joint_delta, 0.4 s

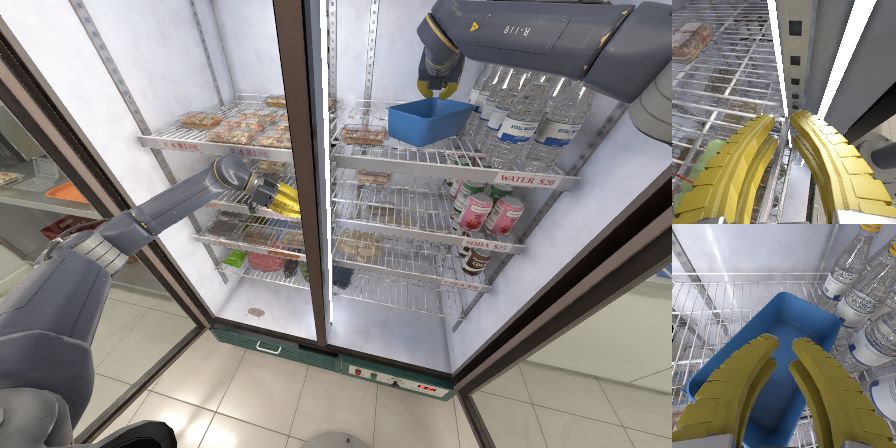R joints 116 16 -103 68 -143 85 47, 869 -138 349, 81 -21 -54, -25 -97 0, 15. L joints 60 52 -55 91 -87 72 109, 657 222 43, 20 -81 -56, -97 -24 1, 17. Camera 103 15 475, 75 13 -65, 18 -98 0

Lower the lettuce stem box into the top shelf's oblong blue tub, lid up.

R500500500500500500500499 L502484499505447432615499
